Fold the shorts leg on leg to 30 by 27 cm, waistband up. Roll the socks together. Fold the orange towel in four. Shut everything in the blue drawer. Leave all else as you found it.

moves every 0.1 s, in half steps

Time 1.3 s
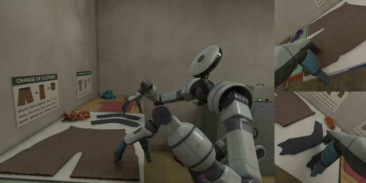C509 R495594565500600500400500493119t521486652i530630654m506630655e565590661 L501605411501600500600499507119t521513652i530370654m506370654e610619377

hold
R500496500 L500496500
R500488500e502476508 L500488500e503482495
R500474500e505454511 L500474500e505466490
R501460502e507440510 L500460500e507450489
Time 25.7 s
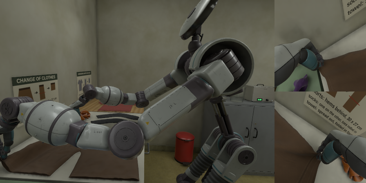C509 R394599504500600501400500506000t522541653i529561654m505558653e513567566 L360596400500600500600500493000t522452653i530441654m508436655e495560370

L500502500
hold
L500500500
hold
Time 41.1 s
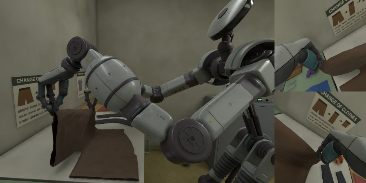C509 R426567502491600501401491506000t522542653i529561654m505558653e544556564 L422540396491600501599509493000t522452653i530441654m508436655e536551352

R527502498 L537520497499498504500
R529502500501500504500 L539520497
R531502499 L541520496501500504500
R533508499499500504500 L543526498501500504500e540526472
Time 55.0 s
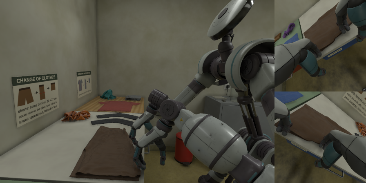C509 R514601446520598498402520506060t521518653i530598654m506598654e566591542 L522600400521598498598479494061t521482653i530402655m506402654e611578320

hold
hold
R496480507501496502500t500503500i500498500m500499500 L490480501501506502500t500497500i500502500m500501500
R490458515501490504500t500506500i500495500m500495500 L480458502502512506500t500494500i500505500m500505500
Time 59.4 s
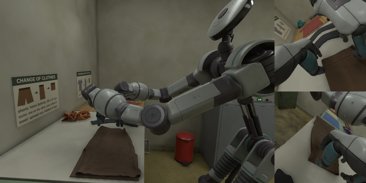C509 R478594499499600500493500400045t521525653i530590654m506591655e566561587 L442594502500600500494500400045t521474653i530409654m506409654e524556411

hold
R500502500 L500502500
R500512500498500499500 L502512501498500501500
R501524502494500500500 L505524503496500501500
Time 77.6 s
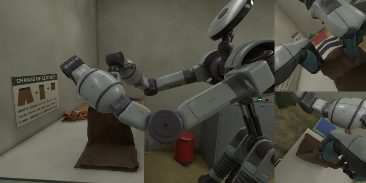C509 R475550451501598519494519402000t520549652i531567655m506569652e529539549 L443550453501598522494522403001t521464653i529442653m507442653e527552376

R497524434506500500500 L497524434506500500500
R498526436507500502500 L498528436508500500500
R498534438506500500500e488496452 L496536439508500500500
R499542440506500500500 L497544440508500498500
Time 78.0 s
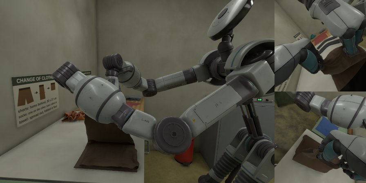C509 R474556438501597523494523403000t520549652i531567655m506569652e526539539 L442556440501596527494527404001t521464653i529442653m507442653e531556369

R497548442508500500500 L496548443508500500500
R498554444508500500500 L498556444510500499500
R499556446508500500500 L498556444510500499500
R499554446509500502500 L498556444510500499500
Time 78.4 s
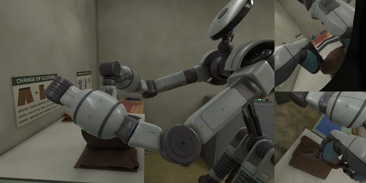C509 R474565428502596528494528404000t520549652i531567655m506569652e524540528 L442565430502594533494533406001t521464653i529442653m507442653e536560364

R499552446509500502500 L497552449508500500500
R499550446509500502500 L497550449508500500500
R499548448508500500500 L497548449510500499500
R500546450508500500500 L499548448510500499500
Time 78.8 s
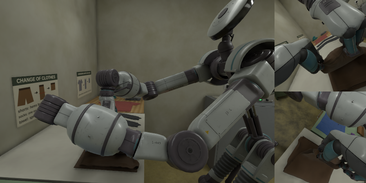C509 R474577416502594535494535406000t520549652i531567655m506569652e524541516 L441577418502592540494540409001t521464653i529442653m507442653e540564361

R498544452508500500500 L498544451510500499500
R499542454507500502500 L496542453508500500500
R500540456507500502500e494484458 L498542457508500500500
R500538458506498500500e489470464 L499540461508500500500e505500488
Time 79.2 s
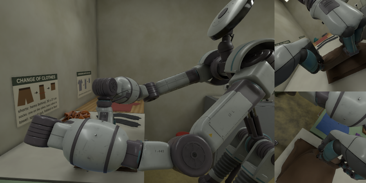C509 R473584408503592539494539408000t520549652i531567655m506569652e523541506 L441584410503589546495546411001t521464653i529442653m507442653e542565359

R499532461506500500500e487462464 L499536463506500500500
R500532465506500500500e492464465 L499532463506500500500
R500530466506500500500e494466464 L500532466506500498500
R498526471e495468468 L500528471506500498500
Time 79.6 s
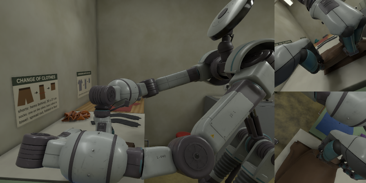C509 R473592400503589545495545411000t520549652i531567655m506569652e521533498 L441592402503586551495551414001t521464653i529442653m507442653e542565358

R499516482e496480480 L499518482
R498506494501500502500
hold
hold
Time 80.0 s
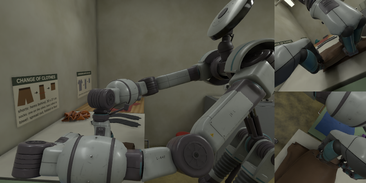C509 R473594398502589546495546411000t520549652i531567655m506569652e521530495 L441594400504585553495553415001t521464653i529442653m507442653e542564358

hold
hold
hold
hold
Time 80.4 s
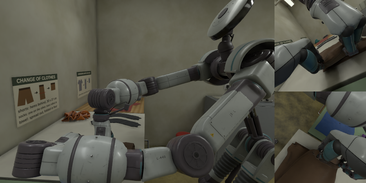C509 R473594398502589546495546411000t520549652i531567655m506569652e521530496 L441594400504585552495552415001t521464653i529442653m507442653e542564358

R500506494 L498506494
R500514485502500499500e500490479 L498514486
R499522477504500499500e499480469 L498520480498500501500
R498522473504502499500e502482464 L499522475
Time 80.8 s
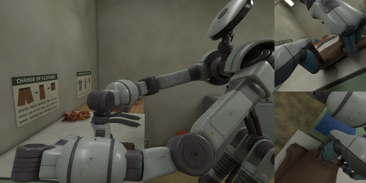C509 R473597395502588547495547412000t520549652i531567655m506569652e521529492 L441597398504585552495552415001t521464653i529442653m507442653e542563358

R499524475504502499500 L499522475496500501500
R499522475504500499500 L498522478
R498522480 L498520480496500501500
R501520481502500501500 L499518482
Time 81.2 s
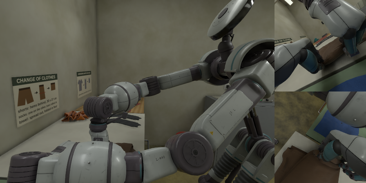C509 R473601391504587549495549413000t520549652i531567655m506569652e523529484 L440601393503586551495551414001t521464653i529442653m507442653e541562357

R499512490 L498512488
L499504496
R500500500500500500500
hold
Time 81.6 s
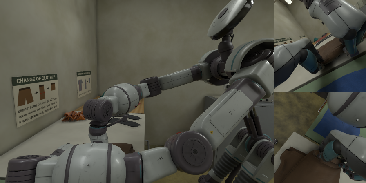C509 R473603389503587550494550413000t519549652i531567655m506569652e524529482 L440603391503586550494550414001t521464653i529442653m507442653e540561357

hold
Rt506530487i498478490m501495498 Lt504465488i499516492m500506496
R499498498t504510495i498495496m500505500 L499500498498500501500t502482495i500498500m499491500
R499498498498500501500t503487500i501517500m500516502 L499498498t500502499i500478502m499478502
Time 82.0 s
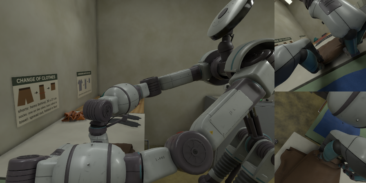C509 R473603389503587550495550413000t517549652i526568655m506570653e524529482 L440603391503587550494550413002t521462653i530440654m506439653e541561357

R499496498t504479501i503523501m500518502 L499496498496500501500t500511500i499474501m500474501
R499496498496500501500t503476502i502521500m500515502 L499496498t500515501i500476500m501478500
R499494496t501485501i501509499m500507500 L499494498496500499500i500484499m500487500
R499496498498500499500t500495500i500501499m500502500 L501496498t500503500i500494499m500495500
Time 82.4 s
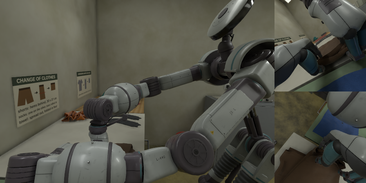C509 R473602389503588548494548412040t521529653i530589655m506588655e523529483 L440602391503588548494548413038t521472653i530414655m506413654e541561356

R499496496498500499500t500501500i500498500 L499496498i500500499m500500501
R499496498m500499500 L501498496498500501500t500499500i500502500m500501500
R499496498496500501500 L499496496496500501500
R499496498 L499496498
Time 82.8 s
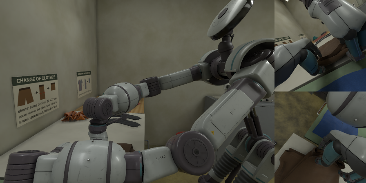C509 R472601388503589546495546412040t522528653i530588654m506589655e523529483 L440601390503589546494546411041t521473653i530412654m506412654e541561355

R499498498 L500496500
hold
hold
hold
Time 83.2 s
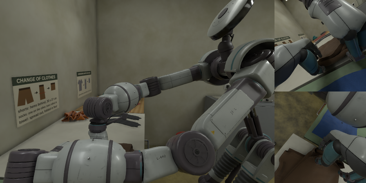C509 R472601388503589546494546411040t522528653i530588654m506588654e523529483 L440601390503589546494546411041t521473653i530412654m506412654e541561355

hold
L500500500
R501498502498500501500 L501498502496500499500
R501494504492500500500 L501494504492500500500
R500492508488500502500 L502492506490500501500
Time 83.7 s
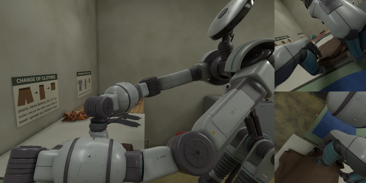C509 R473600387503590544494544410040t522528653i530588654m506588654e523530485 L440600390503590543494543410041t521473653i530412654m506412654e541561355

R499490511485500500500 L502492508488500502500
R501490510485500500500e492504542 L503490510487500500500
R501490510485500500500e490498545 L503488510485500500500
R501492510485500500500e491496548 L503490510485500500500
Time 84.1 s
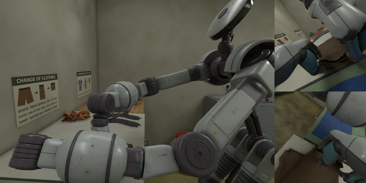C509 R473598389502594534494534406040t522528653i530588654m506588654e521531494 L441598391502594533494533406041t521473653i530412654m506412654e543561353

R501492510484500501500e494500550 L501492510484500503500
R501492510482500501500e496504551 L501492510484500501500
R502494512481500499500e499512552 L501492510484500501500
R500496513479502500500e503522551 L503494512482500501500
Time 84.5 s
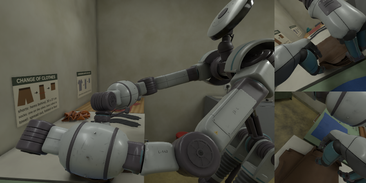C509 R473597391501597523494523403040t522528653i530588654m506588654e520531504 L441597393502597524494524403041t521473653i530412654m506412654e543561352

R502498512479500500500 L503496512482500501500
R499494511480500502500 L501492510482500501500
R502500512480500502500 L503498510482500501500
R501500510477500501500 L503502510480500502500
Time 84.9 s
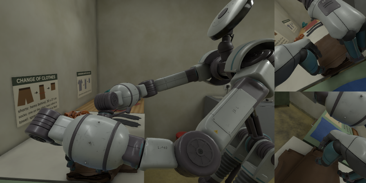C509 R473596393500600507494507400040t522528653i530588654m506588654e522537513 L442597394501600509494509401041t521473653i530412654m506412654e543560351

R502502512477500501500 L501502510480498502500
R502506512477500501500 L502504512480500502500
R502506512480500502500 L502506512479500500500
R500508513480500502500 L503508512479500500500
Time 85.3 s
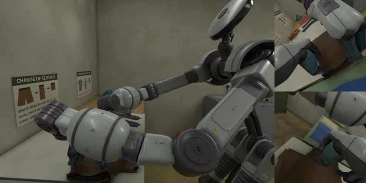C509 R473597394499600492494492400040t522528653i530588654m506588654e525544522 L442598396500600494494494400041t521473653i530412654m506412654e542559351

R501510510477500501500 L501510510480500502500
R501514510477500501500 L502510508482500501500
R502512506479500500500e521536529 L500508506482500501500
R499510498484500501500 L499508496485500500500
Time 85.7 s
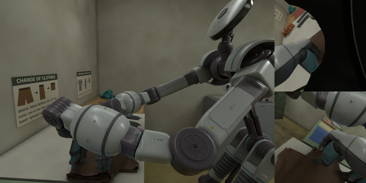C509 R473599395499597478494478403040t522528653i530588654m506588654e530552529 L442600397499598481494481402041t521473653i530412654m506412654e541559352

R500510485490500501500 L498510480492500500500
R499510467494500500500 L498510459
R499512448498500501500 L499510446
R496508439 L497508442
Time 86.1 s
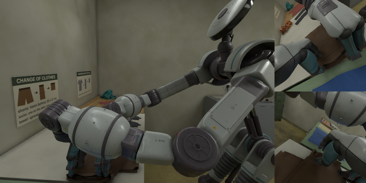C509 R473601389499596474494474404040t522528653i530588654m506588654e531555524 L442601390499598478494478403041t522473653i530412654m506412654e542558350

R496504445 L497504447
R496502453 L497502455
R498502459 L497500461
R497500461e495490462 L498500465
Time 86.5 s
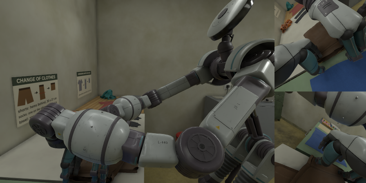C509 R473602378499597474494474404040t522528653i530588654m506588654e530555514 L441602380499598479494479402041t522473653i530412654m506412654e543556347

R497500463 L498500465
R500498471 L498500473
R500502485 L500502485
L499500498
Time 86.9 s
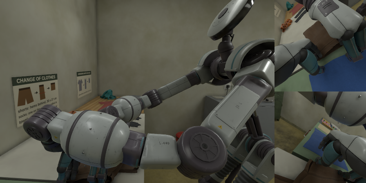C509 R472602373498597474494474404040t522528653i530588654m506588654e529554509 L441602375499598479494479402041t522473653i530412654m506412654e543555345

hold
hold
hold
R502478508504504499500 L501480498504498501500
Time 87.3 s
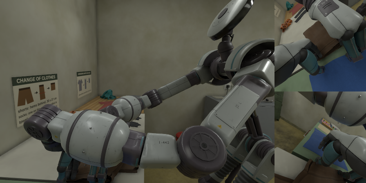C509 R472602373498597474494474404040t522528653i530588654m506588654e529554509 L441602375499598479494479402041t522473653i530412654m506412654e543555345

R505452515510506499500 L501458498508496500500
R504432522512508498500 L503440497511492501500
R506434527514510498500 L506440500513492500500e505486482
R505444536514512498500 L510444497513492500500
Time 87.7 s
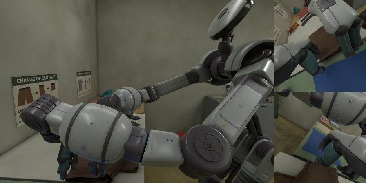C509 R473591378498598481488481402040t522528653i530588654m506588654e525546514 L442592375499599485498485401041t522473653i530412654m506412654e544553343

R504446541512514498500 L509446495513490500500
R503452551510520497500e486458552 L512454498510484499500
R502452562509526495500 L516458504508478500500
R502452577507528496500 L525458507504474501500
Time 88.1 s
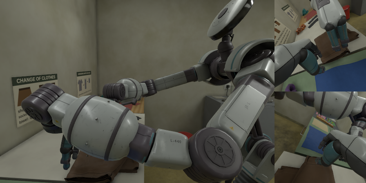C509 R473579390498599490472489405040t522528653i530588654m506588654e523537524 L444581376500600493511493401041t522473653i530412654m506412654e547553338

R503456587507530496500 L534460509504474501500
R503460595509530495500 L539460511504474501500
R501462602509532495500e508468581 L543462512507472502500
R498468605509532495500e512470584 L549468517506472500500
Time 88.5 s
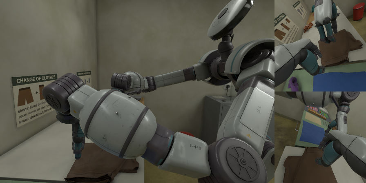C509 R474571410498600495452495413040t522528653i530588654m506588654e524532540 L453573378500600496530496405041t522473653i530412654m506412654e556556332

R497474607509532495500e516474583 L554472519506472500500
R498482605507530496500e521482577 L555476523506472500500
R498486605506530498500 L556482521504472501500
R497492601504530499500 L555486523504472501500
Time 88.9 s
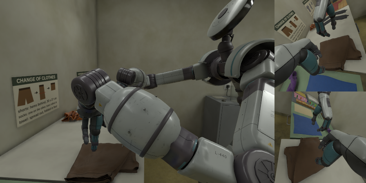C509 R473568431499600499434499425040t522528653i530588654m506588654e528528557 L464569383500600498549499413041t522473653i530412654m506412654e566560325

R494494600504528499500 L556488525504472501500
R492496598501526498500e533492569 L557492531502472499500
R489494597501526498500e535488567 L558492533502474499500
R489494595502526499500e535490563 L559494537502476499500
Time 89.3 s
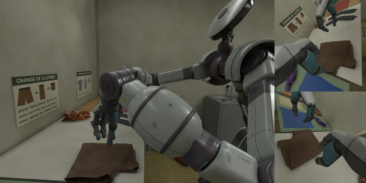C509 R472566451500600499421500439040t522528653i530588654m506588654e535527571 L475567389500600500565500424041t522473653i530412654m506412654e576562320

R488496591502524499500e536494558 L560496539502476499500
R488498585500522500500e535494554 L560498539499478498500
R487498581500522500500 L558496539499478498500
R487500577502522499500 L556496540500480500500
